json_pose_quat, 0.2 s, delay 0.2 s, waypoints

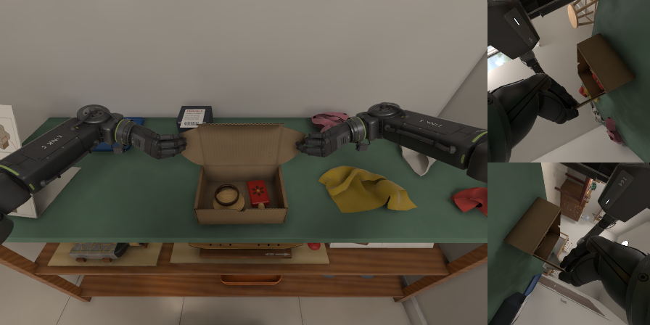R 576 -152 159, 46 82 -34, -87 49 0, 5, tips 13 27 105, 20 44 106, 5 45 106, -8 34 55, -18 33 50. L 570 165 160, 48 -81 -34, 86 51 0, 3, tips 13 -28 105, 17 -42 105, 3 -44 106, -11 -44 103, -23 -44 92. Base. Head 0 46. Camera 135 0 547, 70 0 -72, 0 -100 0
{"right": {"position": [0.576, -0.152, 0.159], "rotation": [0.493, -0.414, 0.708, 0.290], "gripper": 0.005, "thumb": [0.013, 0.027, 0.105], "index": [0.020, 0.044, 0.106], "middle": [0.005, 0.045, 0.106], "ring": [-0.008, 0.034, 0.055], "little": [-0.018, 0.033, 0.050]}, "left": {"position": [0.570, 0.165, 0.160], "rotation": [0.498, 0.403, 0.713, -0.284], "gripper": 0.003, "thumb": [0.013, -0.028, 0.105], "index": [0.017, -0.042, 0.105], "middle": [0.003, -0.044, 0.106], "ring": [-0.011, -0.044, 0.103], "little": [-0.023, -0.044, 0.092]}, "base": [0.000, 0.000, 0.000], "head": [0.000, 0.798]}

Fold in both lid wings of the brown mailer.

{"right": {"position": [0.565, -0.149, 0.159], "rotation": [0.505, -0.379, 0.730, 0.262], "gripper": 0.000, "thumb": [0.018, 0.062, 0.086], "index": [0.016, 0.029, 0.097], "middle": [0.004, 0.026, 0.094], "ring": [-0.008, 0.034, 0.052], "little": [-0.017, 0.033, 0.048]}, "left": {"position": [0.560, 0.161, 0.159], "rotation": [0.508, 0.365, 0.738, -0.255], "gripper": 0.001, "thumb": [0.018, -0.061, 0.086], "index": [0.016, -0.027, 0.096], "middle": [0.004, -0.032, 0.099], "ring": [-0.009, -0.036, 0.100], "little": [-0.023, -0.042, 0.092]}}
